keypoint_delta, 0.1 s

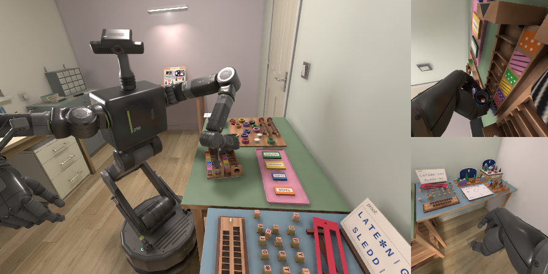R -359 324 299, 38 88 27, 57 0 -82, 21, tips 15 21 125, 15 71 125, 6 43 75, -10 40 66, -21 39 60. L 93 502 822, -5 65 76, -100 0 -6, 24, tips 15 -20 124, 15 -72 125, 6 -45 63, -10 -42 56, -22 -41 51. Base. Camera 547, -3 46 89, 100 6 0

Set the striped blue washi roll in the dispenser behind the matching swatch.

R500500500503500497497500504t500500500i500500500m500500500r500500500l500500500 L500503500515500501484500499t501483497i503516497m500500500r500500500l500500500 B500500500
